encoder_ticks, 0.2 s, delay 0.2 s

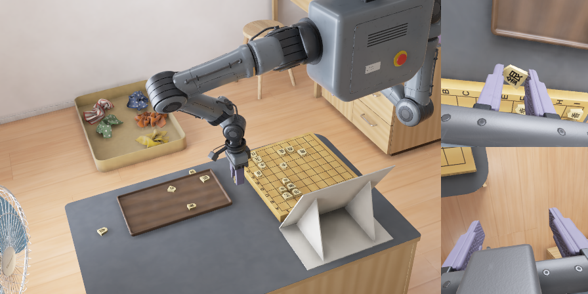R joints -13 -1 -12 130 27 -102 -105, 376 -167 193, 25 21 -95, 97 -3 25, 94. L joints 55 77 -112 128 -43 -38 28, 190 336 76, 1 0 -100, 99 -12 1, 32. Torso joints 555. Base. Camera -1150 994 1305, 74 -33 -59, -45 -89 -7
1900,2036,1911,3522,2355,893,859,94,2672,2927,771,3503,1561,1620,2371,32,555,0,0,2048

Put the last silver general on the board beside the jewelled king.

1901,2037,1910,3523,2355,891,860,94,2728,2683,806,3458,1376,1616,2826,26,554,0,0,2048
